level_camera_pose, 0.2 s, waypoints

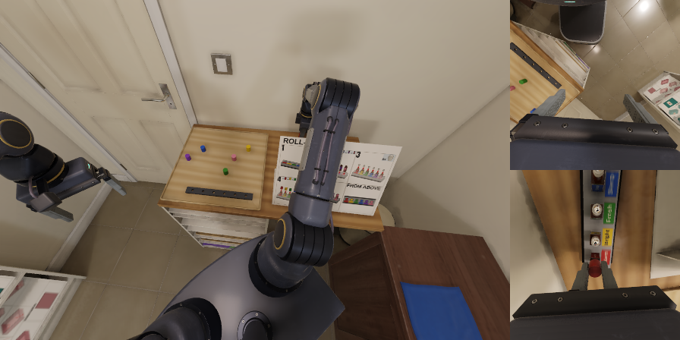R 230 647 662, 0 100 0, -21 0 -98, 22. L -391 416 191, 0 100 0, -82 0 -58, 110. Base. Head -35 55. Camera 740, 0 82 57, 100 0 0
R558662415500600500479500402022 L402604298500600500418500442110 B500500500 E500500

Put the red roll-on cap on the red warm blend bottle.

R557662415500600500438500421000
